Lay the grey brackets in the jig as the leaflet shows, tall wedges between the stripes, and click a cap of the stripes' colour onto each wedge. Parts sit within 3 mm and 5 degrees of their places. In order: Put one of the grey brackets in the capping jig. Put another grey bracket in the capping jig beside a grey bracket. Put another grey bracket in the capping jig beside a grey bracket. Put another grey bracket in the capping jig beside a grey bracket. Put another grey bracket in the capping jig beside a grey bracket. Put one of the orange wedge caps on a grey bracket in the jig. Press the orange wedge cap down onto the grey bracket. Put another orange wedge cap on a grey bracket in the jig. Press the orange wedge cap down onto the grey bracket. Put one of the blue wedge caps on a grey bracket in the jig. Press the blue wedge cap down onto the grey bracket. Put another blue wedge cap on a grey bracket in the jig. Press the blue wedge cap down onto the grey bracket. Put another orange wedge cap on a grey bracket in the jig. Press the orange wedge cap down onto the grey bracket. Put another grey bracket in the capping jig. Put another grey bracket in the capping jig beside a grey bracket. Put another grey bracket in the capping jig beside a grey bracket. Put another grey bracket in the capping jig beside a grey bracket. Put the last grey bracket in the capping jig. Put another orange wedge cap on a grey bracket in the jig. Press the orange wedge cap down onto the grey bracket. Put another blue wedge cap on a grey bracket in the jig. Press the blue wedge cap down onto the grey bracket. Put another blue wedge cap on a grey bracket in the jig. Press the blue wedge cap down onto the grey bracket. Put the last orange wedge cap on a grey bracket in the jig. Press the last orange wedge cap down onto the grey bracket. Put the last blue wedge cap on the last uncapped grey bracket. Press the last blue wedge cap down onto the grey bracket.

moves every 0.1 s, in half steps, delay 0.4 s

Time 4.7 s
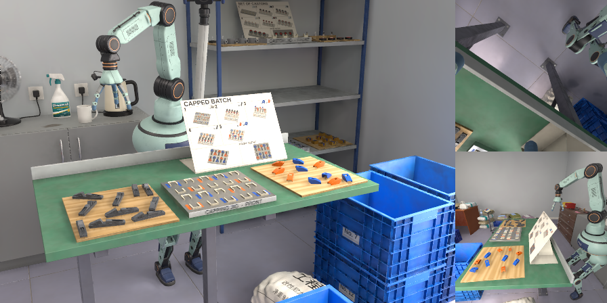C516 R383584732501600500583499555142t500418647i571541647m429541647e429493798

hold
R500496500
R500484500e500484500
R500468500e498468501
R501456497e498458501
R502448499e499456503
R502448499e499454503
R502452499e498454501
R501458497499500498500e497454499
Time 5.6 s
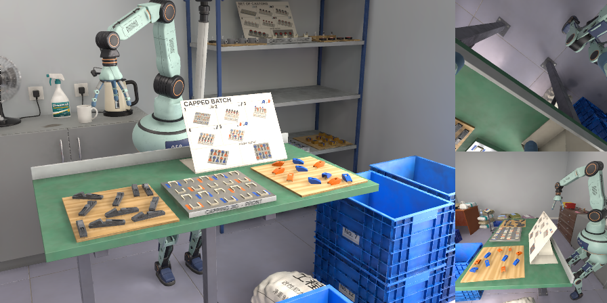C516 R383579732501600500583499555142t500418647i571541647m429541647e429490799

R499458498e497454499
R500460500e497454499
R500462500e497452499
R500466500e494452499
R500472500501500502500e493452497
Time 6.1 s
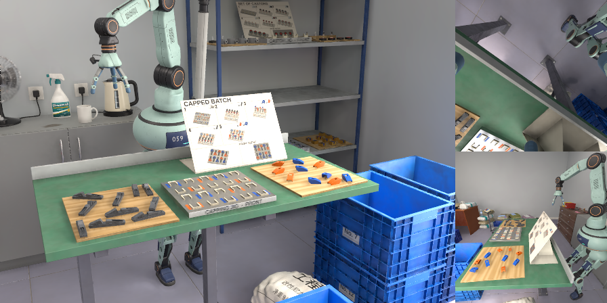C516 R383566731501600500583499555142t500418647i571541647m429541647e429478799

R499488503e495466496
hold
hold
hold
hold
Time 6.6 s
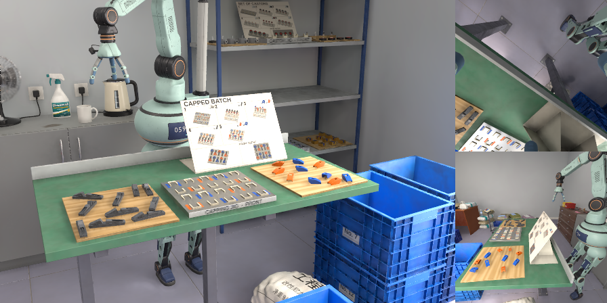C516 R383557731501600500583499555142t500418647i571541647m429541647e428465799

Rt500501500i499499500m501499500
Rt500502500i495497501m505497501
Rt500520506i482489506m518489506
Rt500527507i482490505m518490505
Rt500527506i481489504m519490504
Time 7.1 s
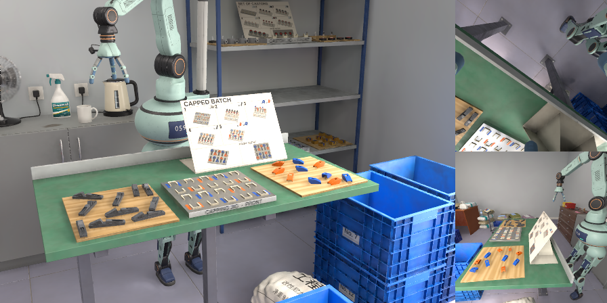C516 R383557732501600500583499555142t500418647i571541647m429541647e427463799

Rt500518502i481489502m519489502
Rt500511500i483490501m517490501
Rt500508499i486492499m514492499
Rt500508498i490495498m510494498
Rt500509497i493496498m507496498
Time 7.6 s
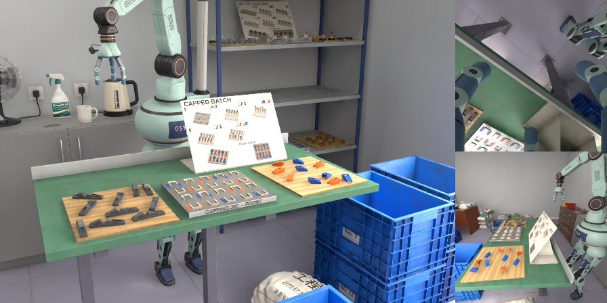C516 R383557732501600500583499555097t500446654i550529652m450529652e427463799

Rt500510496i494497497m506496497
Rt500511495i494497497m506497497
Rt500509496i495497497m505497497
Ri496497497m504498497
B501498499
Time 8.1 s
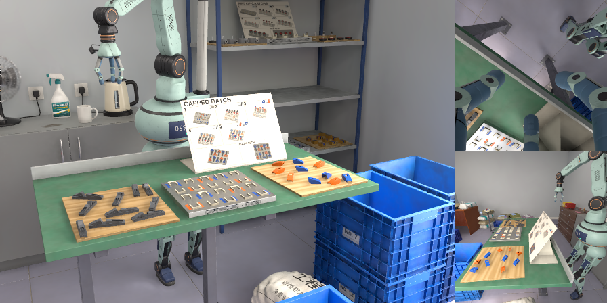C516 R383557732501600500583499555059t500461651i532518651m468518651e427463799

B504494498
B506490497
B509486496
B511482495
B514478494
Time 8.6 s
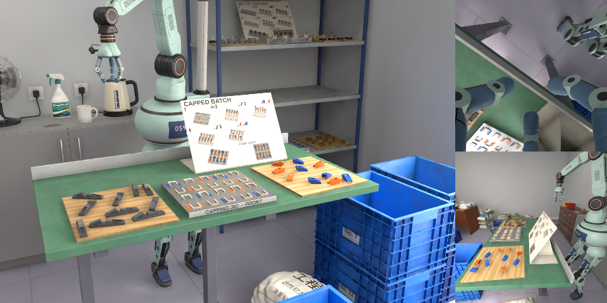C516 R382557732501600500583500555041t500472647i525514647m475514646e427463798

B516475493
B517472492
B519469491
B520467491
B521465490
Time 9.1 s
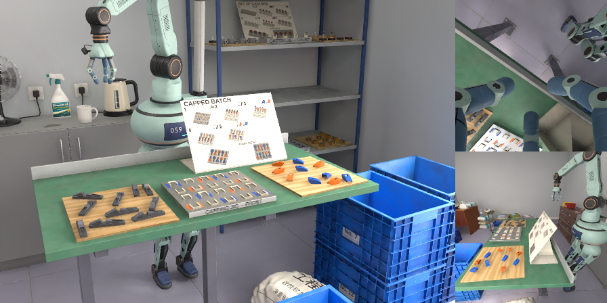C516 R376557722501600500584499554041t500472647i525514646m475514646e423463790

B523464489
B523463489
B523462489
B524461489
B524462489
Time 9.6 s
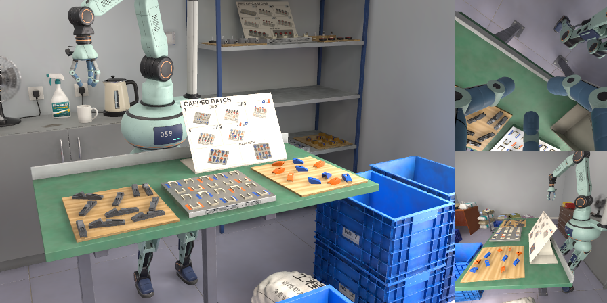C516 R364557706501600500586499551041t500472647i525514646m475514646e413463772

B523462489
B522464490
B521466490
B521467490
B519470491
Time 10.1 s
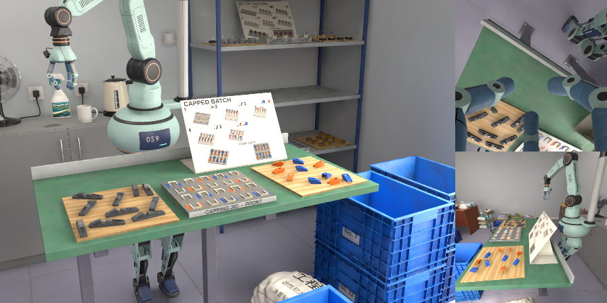C516 R349557687501600500588499547041t500472647i525514646m475514646e401463751

B517473493
B514476494
B513479494
B511483494
B508487496
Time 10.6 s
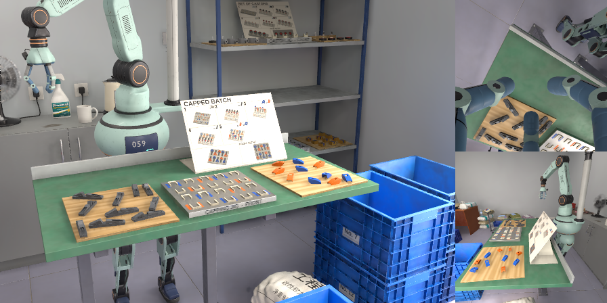C516 R335557670501600500590499544041t500472647i525514646m475514646e389463733

B506491498
B503495499
hold
hold
R506506491500504500500
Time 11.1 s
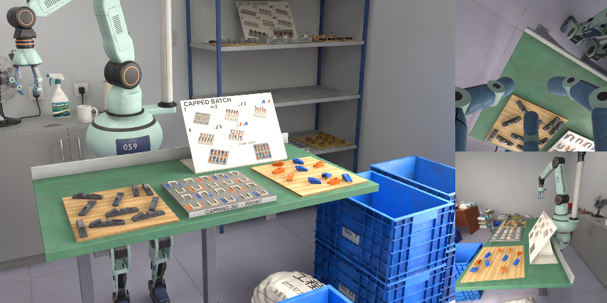C516 R327557662501600500591499542041t500472647i525514646m475514646e382463723

R514516477500510500500
R526528458498518501500
R538540443497526499500
R548550430497532499500
R554556417497536499500
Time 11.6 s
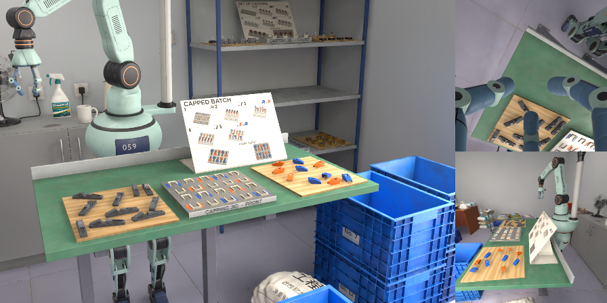C516 R328558661501600500592499540041t500472647i525514646m475514646e381464721

R556558413496538498500
R556560413494540499500
R556560413494540499500
R556560413496538498500
R556558416496538498500
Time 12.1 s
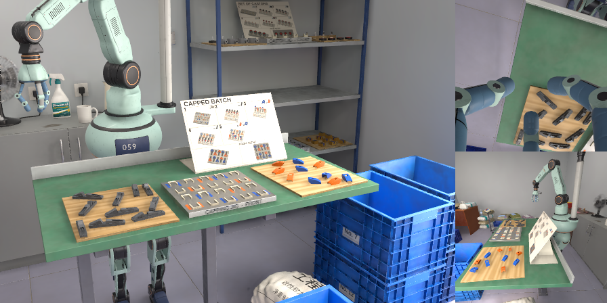C516 R339570643500600499599500513041t500472647i525514646m475514646e379467711

R556560413494540499500
R556560413493538497500
R555558414495538496500
R555560414496540498500
R556560413496540498500
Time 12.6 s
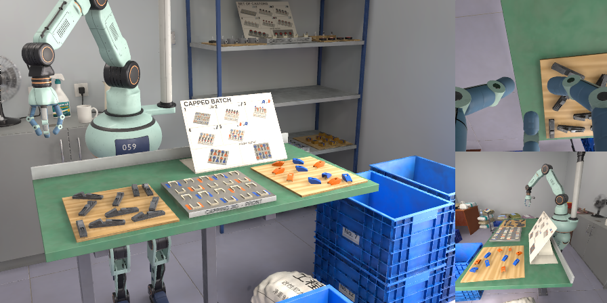C516 R355587619500600497597499476041t500472647i525514646m475514646e379477692

R556560413495538496500
R555558414495538496500
R555560414495538496500
R555560411493538497500
R555560411493538497500
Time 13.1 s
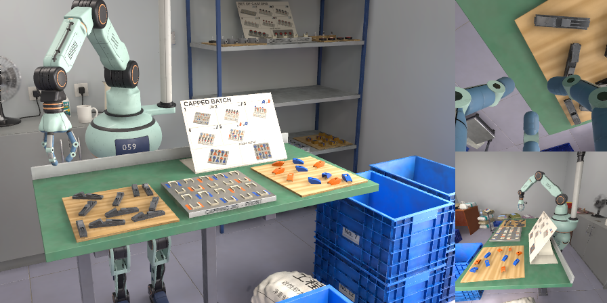C516 R370603596500600494582497443041t500472647i525514646m475514646e383493673

R553556415495538496500
R547546424495534496500
R538532436496528498500
R526526458496518498500
R514526477496510498500
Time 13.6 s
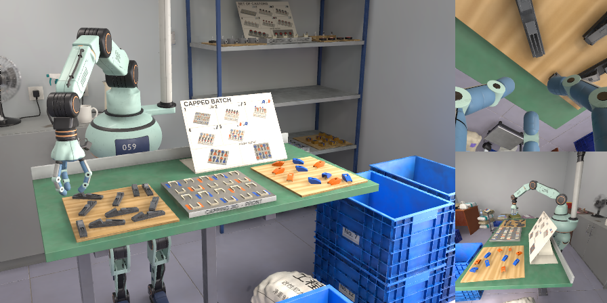C516 R385619572500600492557493418041t500472647i525514646m475514646e389517658

R504516488
hold
R499500498500500500500
hold
hold
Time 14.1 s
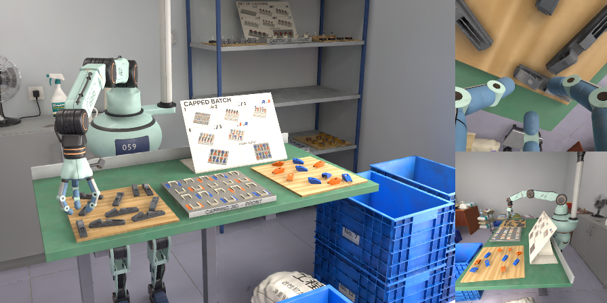C516 R393627560500599490540491409041t500472647i525514646m475514646e393541651

R500500500
hold
Rt500498500i493497500m507496500
hold
hold
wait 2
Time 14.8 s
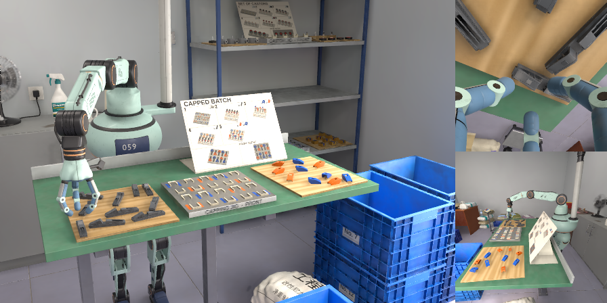C516 R393627560500599490540490409041t500472647i525514646m475514646e393543651

hold
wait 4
R497514502
R493526504
R495532503
R498532501
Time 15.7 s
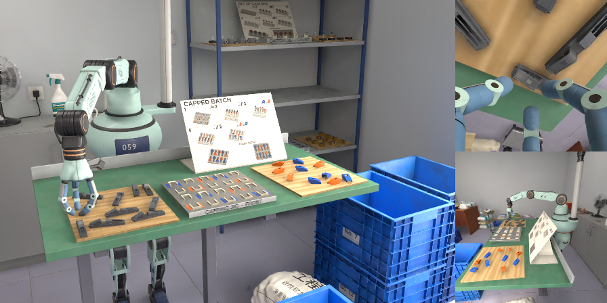C516 R393627560500599490540490409032t500470647i518511646m482510646e393543651

R500530500
R500524500
R500512500
R500508500
hold
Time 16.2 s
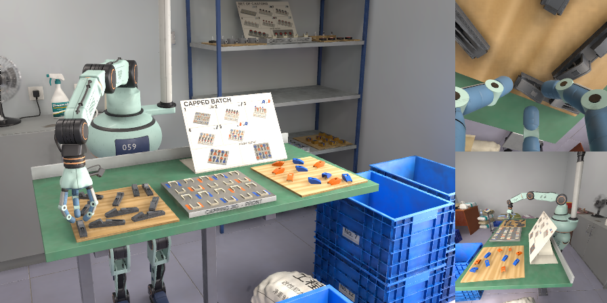C516 R392634561500599490540491409032t500470647i518511646m482510646e392546650

hold
Rt500497500i495497500m505497500
Rt500495500
Rt500494500i496497500
Rt500493501i496497500m504498500
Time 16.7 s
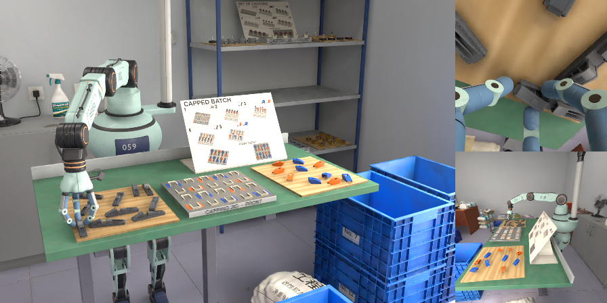C516 R392637561500599490540491409032t500470646i518511646m482510646e392549650

Ri494497499m506498499
Rt500497502i492497498m508497498
Rt500501502i491497497m509497497
Rt500504502i490497496m510498497
Rt500507501i489498495m511499496
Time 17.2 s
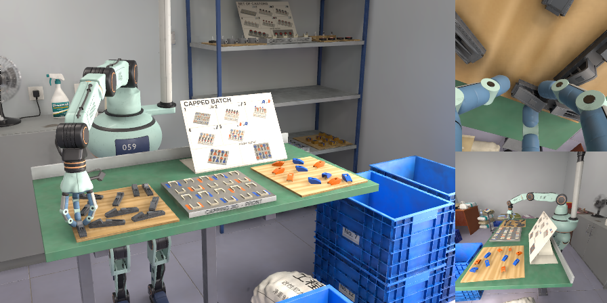C516 R392636560500599489540490409030t500466646i515508648m485508647e392549650

hold
hold
hold
R500486500
R501466502
R511454510t500496498i500501500m501501499
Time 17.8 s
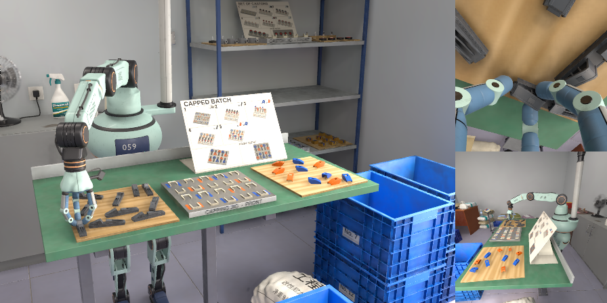C516 R392636561500599490540491409024t500470648i514507647m486507648e392549650

R524456523t500493496i500502500m501501498
R545458538t500493495i500503499m501502497
R564462554t500498499i498503498
R582476571t500502502i497502498m503501498
R593492581i496499498m504499499
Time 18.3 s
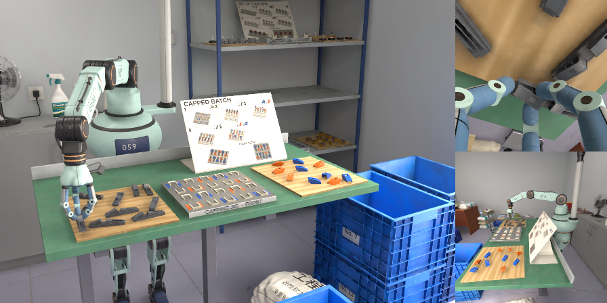C516 R393630562500599489540490409024t500471648i514507647m486507648e393541651

R595500584502498499500
R595500584
R595498584
R595498584
R594500583502498499500
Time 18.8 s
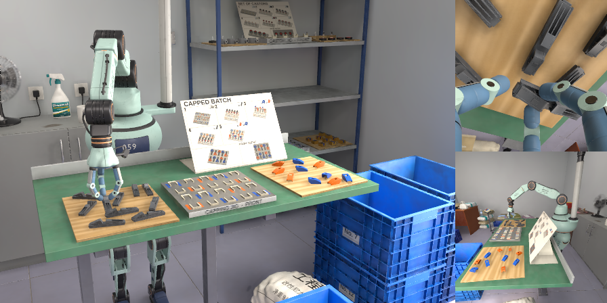C516 R411623577500599489540490409029t500467646i514510646m486509646e403517659

R595500584
R595500584
R595500584
R596500582502498499500
R598500585
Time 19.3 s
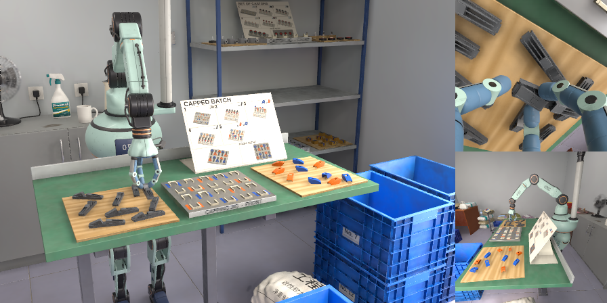C516 R437623600500599489541490409028t500468646i514509646m486509646e417503669

R596500586
R594500583
R595500584502498499500
R594502583
R581506572
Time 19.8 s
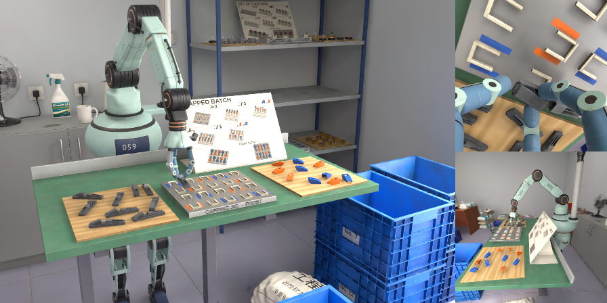C516 R463623623500599489542490410028t500468646i514509646m486509646e431498680

R567514557
R545522538
R526526524
R512520511
R504512502
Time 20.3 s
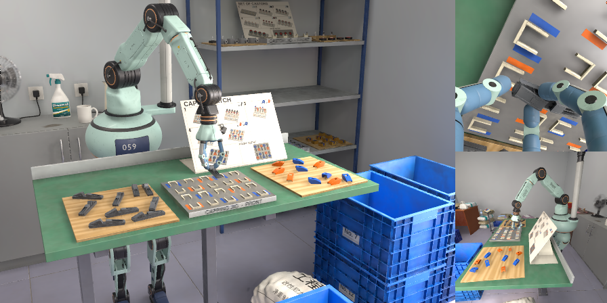C516 R488623645500599489543490410028t500468646i514509646m486509646e444497691

R500504500500498500500
hold
hold
hold
R497502502487498499500
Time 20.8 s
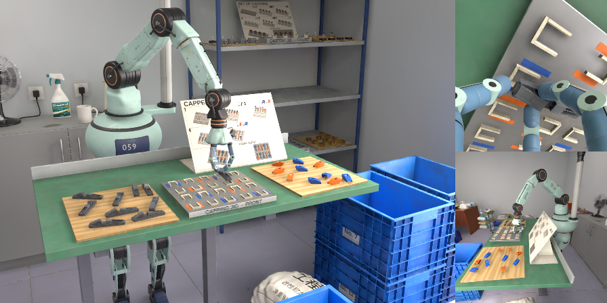C516 R495629651501599490543490410028t500468646i514509646m486509646e449501692

R495502508476494496500
R499510510482494497500
R501520506
R500522500
R499516498
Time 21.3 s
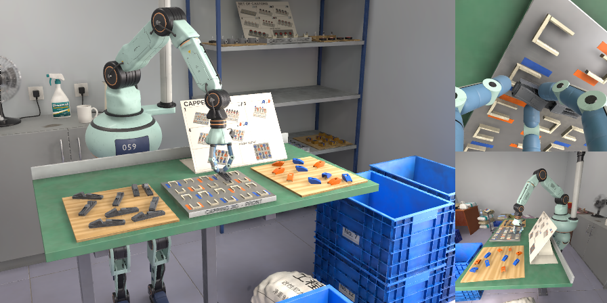C516 R494629651501599483544484412028t500468646i514509646m486509646e449500693

R500512500
R500512500t500501500i499498501m501499501
R500512500i499497502m502499502
Ri497494502m503498502
Ri496493501m505498501
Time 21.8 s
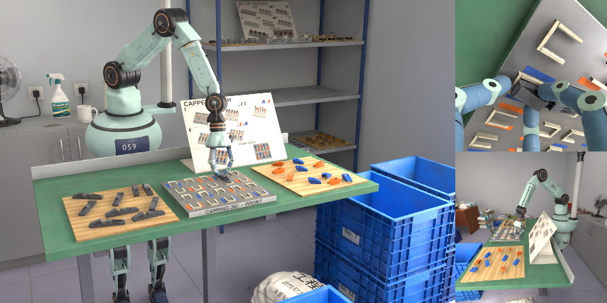C516 R494633652502597478546479414028t500468646i514509646m486508646e451501695

Rt500499501i494494499m506498500
Rt500503501i506502501m494504501
Ri508503499m493505499
Rt500503500i508504499m493506499
Rt500502500i507505498m493505498
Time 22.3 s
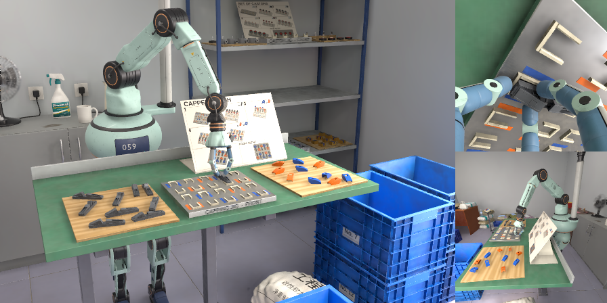C516 R494633652503597477546478414027t500469646i514507649m485507648e451501695

Rt500500501i504504500m496503500
Rt500499501i501502501m498500501
Rt500497501
Rt500496502
Rt500494502m501499500
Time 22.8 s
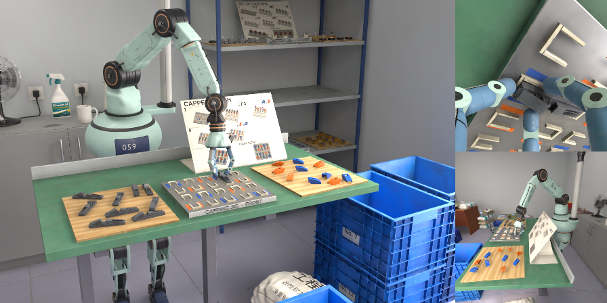C516 R494633653502598478546480414036t500474646i523511647m478513647e451502695

Rt500493503
Rt500493503
Rt500492503
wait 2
R500502500
R500494500
R500494500
R500496500t500499499
R501498497t500505497
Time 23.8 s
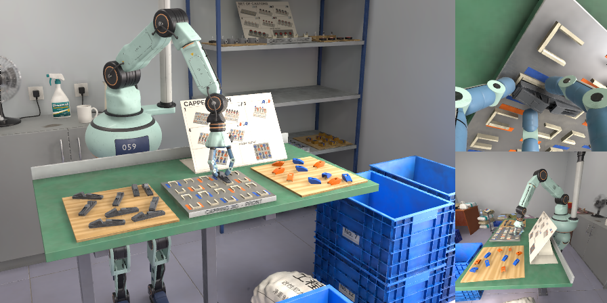C516 R494633652502598478546480413038t500472647i523512649m477512648e451501694

R504498495t500506498m500501500
R504500495i501501499m499501499
R502500496
R501500497i501502499m499501499
Rm499501499
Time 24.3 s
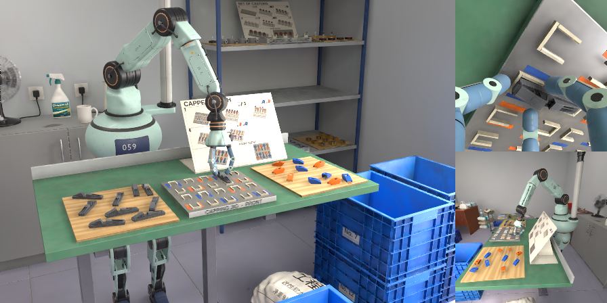C516 R494632652502597478546479414041t500468647i523512649m477512648e451501695

Ri501501499
hold
R500498500
R500484500
R497466499
R489458497
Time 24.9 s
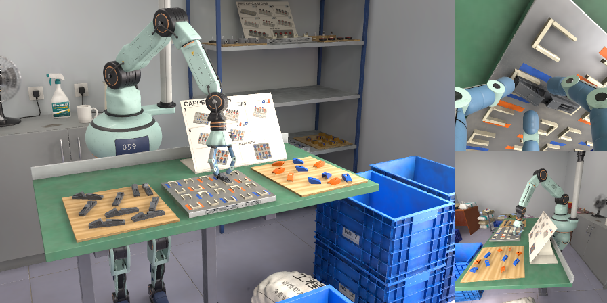C516 R495632651502597478546479414040t500472647i524514647m476514647e451501695

R474462493503502501500
R452474487506502501500
R432484481507504500500
R412492477509504499500
R400498473510504501500
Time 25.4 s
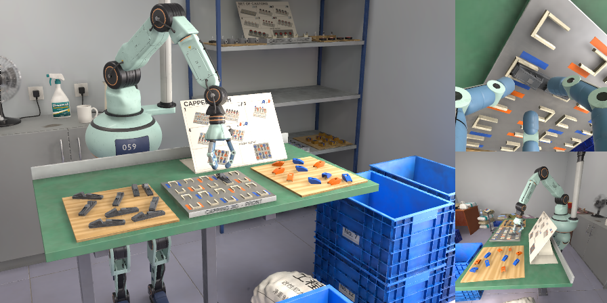C516 R493625651502597478546479414041t500472647i525514647m476514647e448497696

R395500471510506501500
R393500472511506503500
R398500472509504504500
R395500471508504502500
R393504472510506501500
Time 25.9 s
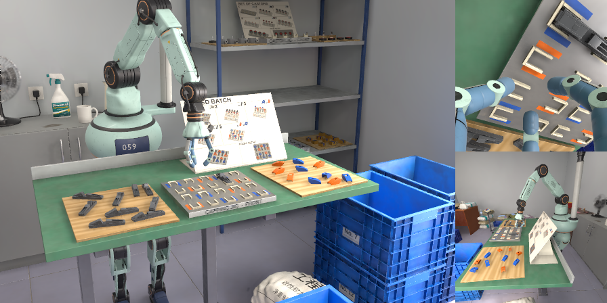C516 R471622645502599486543486411041t500472647i525514647m476514647e437490692

R399508474511506503500
R411518478509504504500
R427526482507504503500
R452530487
R471528492
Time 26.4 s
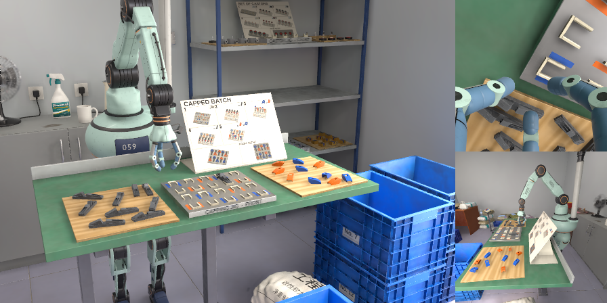C516 R443622638501600495538495408041t500472647i525514647m476514647e422487685

R486516497501500502500
hold
R500500500500500500500
hold
hold
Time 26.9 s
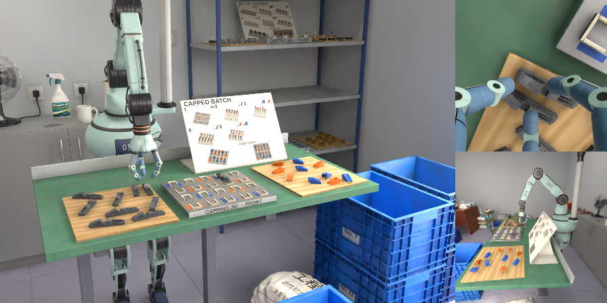C516 R428629634500600500536500407041t500472647i525514647m476514647e415492678

Rt500498500i494496500m506497500
hold
hold
Ri497499500
hold
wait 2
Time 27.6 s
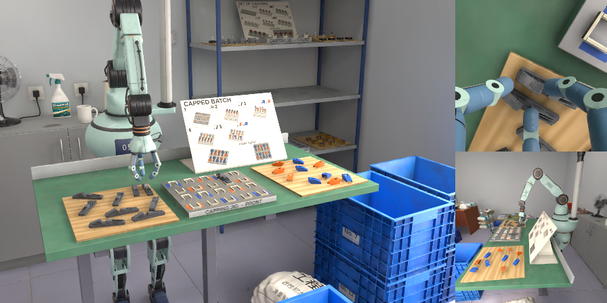C516 R428629634500600500536500407035t500470647i520511647m480511647e414492677

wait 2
R502514499
R503528501
R503530501
R500522500
R500514500
R500508500
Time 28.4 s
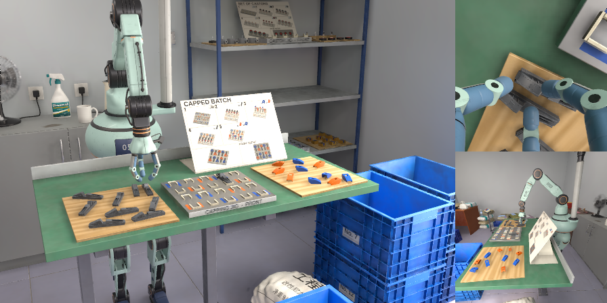C516 R428631634500600500536500407033t500470647i518511647m481511646e415493677

hold
hold
hold
Rt500496500i495497500m505497500
hold
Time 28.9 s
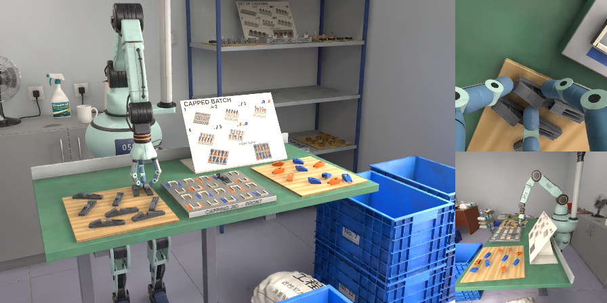C516 R429635634500600500536500407033t500470647i518511647m481511646e416497674

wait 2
Ri498499499m503499500
Ri497499499m504499500
Ri496498498m505499499
Ri495498498m506499498
hold
Ri494499498m506499497
hold
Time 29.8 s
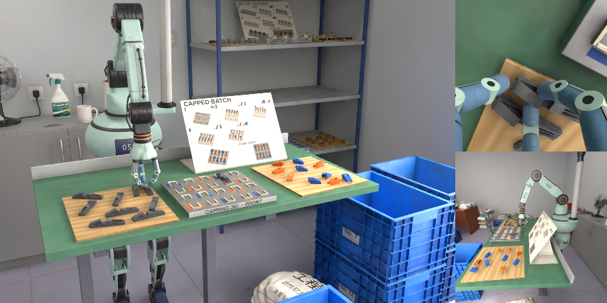C516 R429635634500600500536500407029t500466647i514508647m486508647e416497674

hold
R500482500
R503466501
R515460502
R532460506
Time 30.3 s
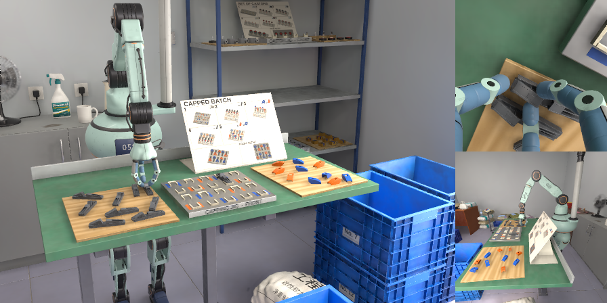C516 R429635634500600500536500407028t500466647i514507647m487507647e416497674

R557462509500498500500
R582464515500496500500
R604476520500496500500
R619488520500496500500
R624496521502494499500
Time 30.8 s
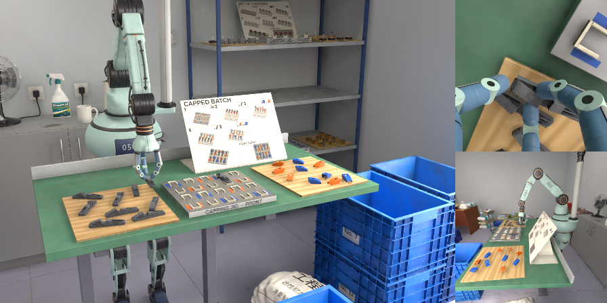C516 R432627635500600500536500407028t500466647i514507647m487507647e416491679

R620500522502494499500
R604506520
R588512516501496497500
R559520511
R535526507
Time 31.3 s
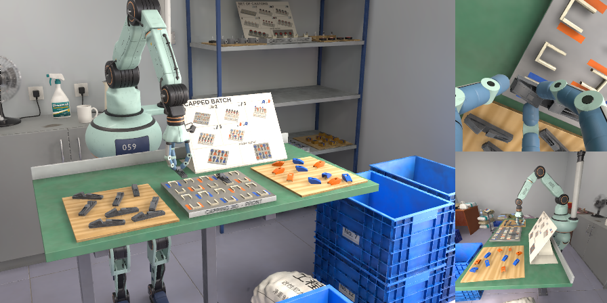C516 R460622640499600500540500408028t500466647i514507647m487507647e430492685

R515522502
R504512500
R498506501
hold
hold
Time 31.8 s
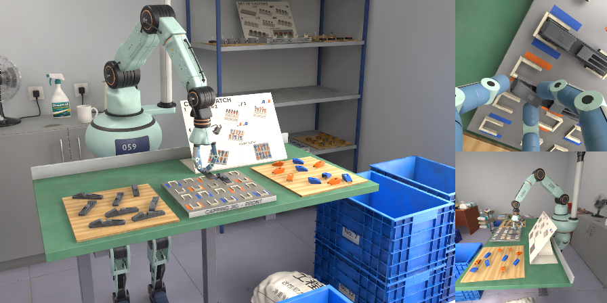C516 R481626644500600500543500410028t500466647i514507647m487507647e441499686

hold
R498510501498502497500
R499520503497506492500
R499520503
R498514501499502498500
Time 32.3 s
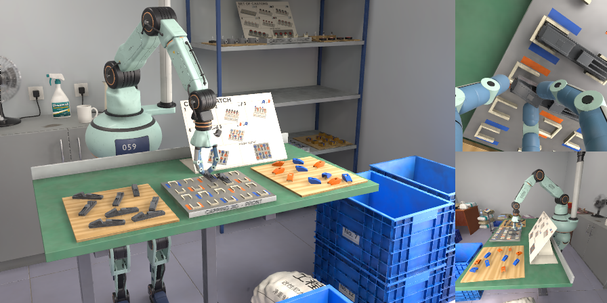C516 R481627644500600500543500410028t500466647i514507647m487507647e441500686

R500512500
R500510500
R500506500
hold
R500502500
